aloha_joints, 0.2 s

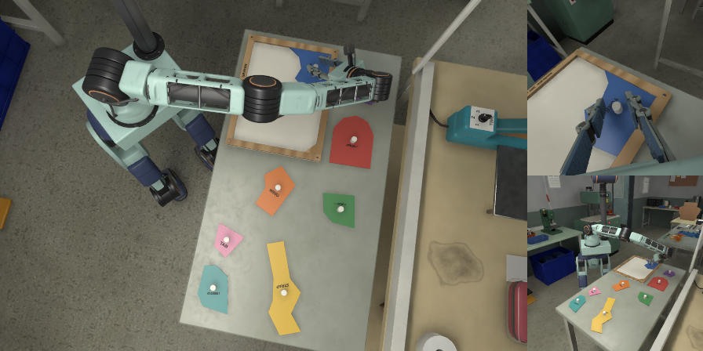R joints -38 85 48 43 -8 87 61, 221 547 52, -75 1 -67, 1 100 0, 39. Torso joints 375. Camera 570 21 1164, -15 13 -98, 63 78 1
[-0.663, 1.481, 0.829, 0.757, -0.138, 1.518, 1.062, 0.28, 0.375]

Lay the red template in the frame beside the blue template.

[-0.591, 1.435, 0.865, 0.843, -0.144, 1.473, 1.118, 0.28, 0.376]
